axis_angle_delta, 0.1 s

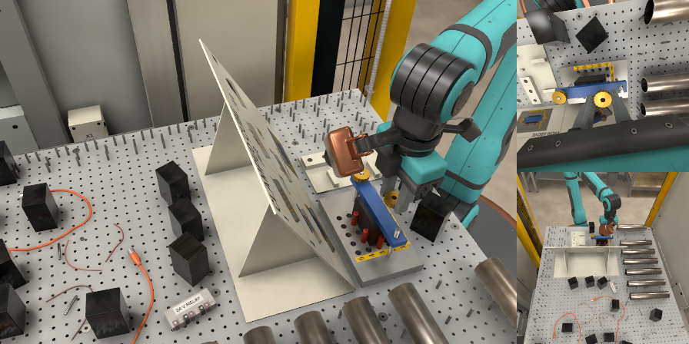R 393 75 136, 0 -1 -100, 17 98 -1, 29. Base. Camera 857 377 726, -38 -58 -72, -83 55 0

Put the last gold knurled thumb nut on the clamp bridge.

position: 1.5 3.2 -0.7; rotation: 0.05 0.00 1.00 10.0; gripper: 0.0
base: 0.0 0.0 0.0
